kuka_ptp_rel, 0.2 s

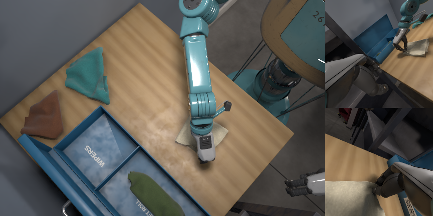R joints 59 19 -74 71 59 -45 -3, 540 -27 880, 1 0 -100, 62 79 0, 0, tips 15 37 125, 20 50 125, 4 47 125. L joints 65 70 -85 125 36 -38 56, 438 212 988, 11 -19 -98, -91 37 -17, 36, tips 15 -21 124, 21 -73 125, 4 -73 125. Torso joints 389. Base. Camera 724 -43 1773, -22 -20 -96, -70 72 1

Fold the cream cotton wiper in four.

R: PTP_REL {A1 0.02, A2 -0.44, A3 -0.08, A4 -0.60, A5 0.06, A6 -0.05, A7 -0.15}
R: GRIP(0.4)
R: SET_thumb({thumb_x -0.7, thumb_y -12.0, thumb_z 3.4})
R: SET_index({index_x 0.8, index_y 12.6, index_z 3.1})
R: SET_middle({middle_x -0.2, middle_y 10.7, middle_z 1.9})
L: GRIP(36.6)
